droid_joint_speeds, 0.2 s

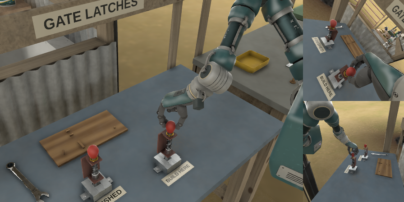R joints 130 20 -125 132 64 -56 109, 416 31 189, -1 1 -100, 98 21 -1, 24, tips 15 27 124, 24 67 126, 5 64 125, -11 43 56, -22 42 50. Torso joints 722. Base. Camera 102 683 837, 41 -68 -61, -84 -55 5

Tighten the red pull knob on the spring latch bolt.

[-0.32, -0.51, 0.51, -0.39, 0.95, -1.44, 1.51, 0.90, 0.000, 0.000, 0.000, 0.000, 0.000, 0.000, 0.000, 0.000, 0.000, 0.000, 0.000, 0.000, 0.000, 0.000, 0.000, -0.007, 0.000, 0.000, 0.00]
